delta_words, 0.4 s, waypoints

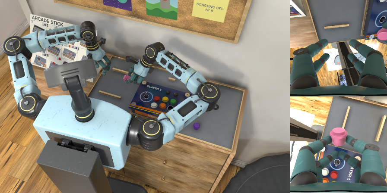R -80 1040 868, -50 87 -2, 7 6 100, 23, tips 19 -19 130, 19 20 131, -19 6 126, -19 -7 127. L -232 1000 904, 11 99 -10, 90 -14 -42, 44, tips 18 30 131, 19 -30 131, -19 -30 131, -19 30 131. Base. Camera 1227, -1 81 59, 100 1 0

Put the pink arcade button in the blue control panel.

R left 34 down 2 away 13 tipleft 23 close 14t500510496i500484494m500498499r500502499 L right 69 up 15 near 32 tipnear 13 tipright 16 open 1t500500500i500500500m500500500r500500500 B500500500
